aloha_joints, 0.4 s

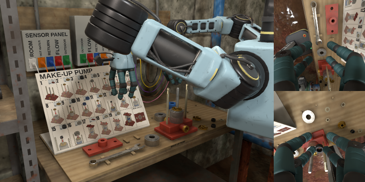R joints 119 40 -106 105 -69 88 6, 446 -141 215, 0 -1 -100, -57 -82 0, 28, tips 18 -22 131, 19 22 131, -19 15 135, -19 -16 135. L joints 135 52 -120 112 -63 87 31, 423 212 236, 0 0 -100, 93 -37 0, 29, tips 19 23 131, 19 -23 131, -19 -23 131, -19 23 131. Torso joints 647. Base. Camera -110 757 464, 63 -73 -28, -76 -65 0
[2.362, 0.901, -2.101, 1.953, -1.102, 1.524, 0.534, 0.26, 0.019, 0.023, 0.131, 0.019, -0.023, 0.131, -0.019, -0.023, 0.131, -0.019, 0.023, 0.131, 2.078, 0.705, -1.854, 1.834, -1.197, 1.535, 0.104, 0.25, 0.018, -0.022, 0.131, 0.019, 0.022, 0.131, -0.019, 0.015, 0.135, -0.019, -0.016, 0.135, 0.647, 0.000, 0.000, 0.000]

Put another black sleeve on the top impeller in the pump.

[2.361, 0.900, -2.101, 1.952, -1.102, 1.524, 0.534, 0.26, 0.019, 0.023, 0.131, 0.019, -0.023, 0.131, -0.019, -0.022, 0.130, -0.019, 0.023, 0.132, 2.099, 0.519, -1.749, 1.873, -1.109, 1.533, -0.015, 0.26, 0.018, -0.022, 0.131, 0.019, 0.023, 0.131, -0.019, 0.001, 0.130, -0.019, -0.002, 0.130, 0.646, 0.000, 0.000, 0.000]
